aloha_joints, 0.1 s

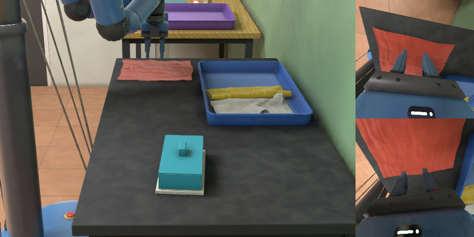R joints -41 16 89 0 -105 158, 419 80 87, -1 0 -100, 89 -45 -1, 41. L joints 4 11 95 0 -106 -121, 501 242 84, 0 0 -100, 89 -45 0, 41. Torso joints 741. Base. Camera -452 -1767 673, 43 82 -38, 89 -46 1
[0.062, 0.194, 1.655, -0.003, -1.850, -2.104, 0.43, -0.715, 0.273, 1.553, 0.007, -1.829, 2.756, 0.43, 0.741, 0.000, 0.000, 0.000]

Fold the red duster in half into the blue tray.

[0.054, 0.182, 1.609, -0.002, -1.793, -2.095, 0.43, -0.712, 0.260, 1.511, 0.007, -1.774, 2.753, 0.43, 0.741, 0.000, 0.000, 0.000]
